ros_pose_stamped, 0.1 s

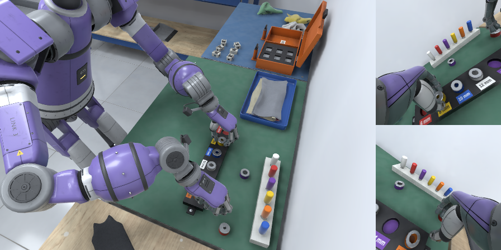R 574 -188 57, 0 0 -100, 100 1 0, 42, tips 15 19 125, 24 75 125, 6 75 125, -10 40 66. L 526 64 33, 0 0 -100, -100 -1 0, 22, tips 15 -29 124, 23 -65 125, 6 -67 125, -10 -43 56. Base. Camera 648 -516 731, -27 63 -73, 92 40 0
right_pose: {position: {x: 0.5744, y: -0.1879, z: 0.0571}, orientation: {x: -0.704, y: -0.710, z: 0.002, w: 0.000}}
right_gripper: {position: 0.0417}
right_thumb: {thumb_x: 0.0145, thumb_y: 0.0187, thumb_z: 0.1247}
right_index: {index_x: 0.0235, index_y: 0.0753, index_z: 0.1252}
right_middle: {middle_x: 0.0061, middle_y: 0.0754, middle_z: 0.1250}
right_ring: {ring_x: -0.0099, ring_y: 0.0400, ring_z: 0.0661}
left_pose: {position: {x: 0.5259, y: 0.0645, z: 0.0328}, orientation: {x: 0.711, y: -0.704, z: 0.002, w: 0.001}}
left_gripper: {position: 0.0222}
left_thumb: {thumb_x: 0.0150, thumb_y: -0.0288, thumb_z: 0.1244}
left_index: {index_x: 0.0232, index_y: -0.0648, index_z: 0.1253}
left_middle: {middle_x: 0.0060, middle_y: -0.0672, middle_z: 0.1250}
left_ring: {ring_x: -0.0099, ring_y: -0.0428, ring_z: 0.0558}
base: {forward: 0.0000, left: 0.0000, turn_left: 0.000}

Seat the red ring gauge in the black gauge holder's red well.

right_pose: {position: {x: 0.5964, y: -0.2012, z: 0.0547}, orientation: {x: -0.704, y: -0.710, z: 0.001, w: 0.000}}
right_gripper: {position: 0.0420}
right_thumb: {thumb_x: 0.0146, thumb_y: 0.0188, thumb_z: 0.1248}
right_index: {index_x: 0.0232, index_y: 0.0754, index_z: 0.1252}
right_middle: {middle_x: 0.0060, middle_y: 0.0750, middle_z: 0.1256}
right_ring: {ring_x: -0.0099, ring_y: 0.0398, ring_z: 0.0656}
left_pose: {position: {x: 0.5259, y: 0.0644, z: 0.0326}, orientation: {x: 0.710, y: -0.704, z: 0.002, w: 0.000}}
left_gripper: {position: 0.0076}
left_thumb: {thumb_x: 0.0158, thumb_y: -0.0418, thumb_z: 0.1203}
left_index: {index_x: 0.0220, index_y: -0.0569, index_z: 0.1231}
left_middle: {middle_x: 0.0057, middle_y: -0.0614, middle_z: 0.1232}
left_ring: {ring_x: -0.0099, ring_y: -0.0423, ring_z: 0.0559}
base: {forward: 0.0000, left: 0.0002, turn_left: 0.000}
